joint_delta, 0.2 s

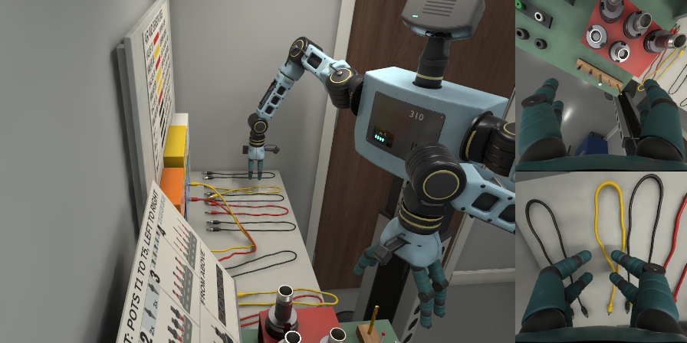R joints 57 114 -119 100 98 -29 -75, 120 -580 866, 0 0 -100, 60 80 0, 25, tips 19 -20 131, 19 21 131, -19 20 131, -19 -21 131. L joints 80 56 -63 102 -92 109 -46, 471 269 1175, 0 0 -100, 0 -100 0, 112, tips 19 66 131, 19 -66 131, -19 -66 131, -19 66 131. Torso joints 825. Base. Camera 952 484 1646, -54 -68 -49, -80 60 5

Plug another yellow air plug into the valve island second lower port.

R513442465463501527336487t500504499i500494498m500494498r500506498 L500499500498499500500500
